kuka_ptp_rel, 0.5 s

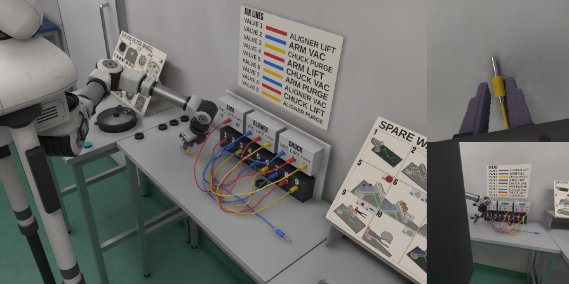R joints -43 96 108 104 103 98 -151, 728 50 37, 1 50 -87, 100 -2 0, 20. Torso joints 687. Camera -101 -963 917, 57 60 -55, 72 -69 -1

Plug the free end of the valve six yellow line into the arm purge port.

PTP_REL {A1 0.37, A2 -1.57, A3 1.80, A4 -0.86, A5 1.68, A6 -1.37, A7 -0.34}
